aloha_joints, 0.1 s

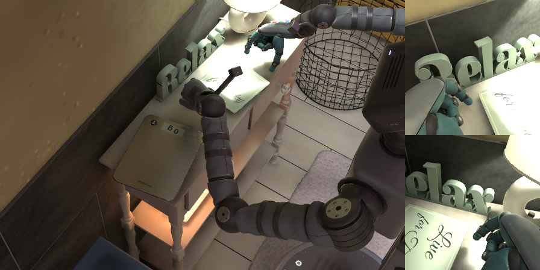R joints 52 73 -60 102 -105 41 -132, 489 -248 45, 8 47 -88, 99 -17 0, 51, tips 15 2 124, 15 92 125, 6 44 74, -10 40 67, -21 39 60. L joints 55 14 -51 82 44 -65 50, 535 -54 44, -8 -46 -88, -99 17 0, 51, tips 15 -2 124, 16 -92 125, 6 -44 74, -10 -41 67, -21 -39 60. Torso joints 611. Camera -15 859 1485, 29 -47 -84, -84 -55 2
[0.968, 0.237, -0.895, 1.428, 0.769, -1.134, 0.867, 0.53, 0.015, -0.002, 0.124, 0.016, -0.092, 0.125, 0.006, -0.044, 0.074, -0.010, -0.041, 0.067, -0.021, -0.039, 0.060, 0.909, 1.278, -1.040, 1.782, -1.834, 0.717, -2.307, 0.53, 0.015, 0.002, 0.124, 0.015, 0.092, 0.125, 0.006, 0.044, 0.074, -0.010, 0.040, 0.067, -0.021, 0.039, 0.060, 0.611]

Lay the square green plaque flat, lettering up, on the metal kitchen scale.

[0.951, 0.228, -0.904, 1.404, 0.766, -1.110, 0.851, 0.53, 0.015, -0.002, 0.124, 0.016, -0.092, 0.125, 0.006, -0.044, 0.075, -0.010, -0.041, 0.067, -0.021, -0.040, 0.059, 0.891, 1.258, -1.053, 1.775, -1.873, 0.704, -2.285, 0.53, 0.015, 0.002, 0.124, 0.015, 0.092, 0.125, 0.007, 0.044, 0.074, -0.010, 0.040, 0.067, -0.021, 0.039, 0.059, 0.611]
